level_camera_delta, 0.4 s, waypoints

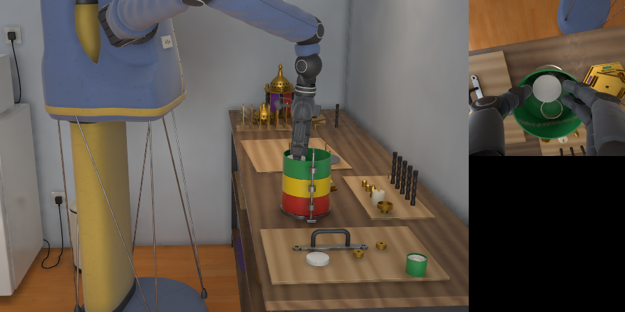R 189 495 1663, -8 100 1, 17 1 99, 56, tips 0 -39 177, 15 39 178, -15 39 178. Base. Camera 677, 0 29 96, 100 0 0

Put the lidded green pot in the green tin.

R500470500500500500504t500497500i500502500m500500500 B500500500
